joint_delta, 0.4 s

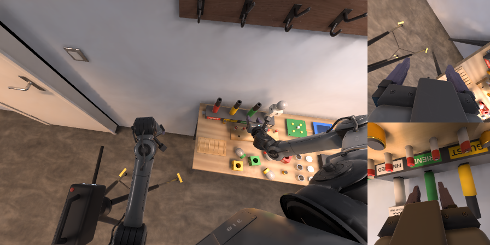R joints -1 66 -79 88 51 -47 -85, 289 -568 110, 59 -55 -58, 68 73 0, 48. L joints 15 -4 -39 90 12 -100 27, 462 -11 241, 12 0 -99, 0 -100 0, 94. Torso joints 710. Base. Camera 207 -29 967, 31 -19 -93, -53 -85 0

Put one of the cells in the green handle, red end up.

R504596574581167526716487 B500500500
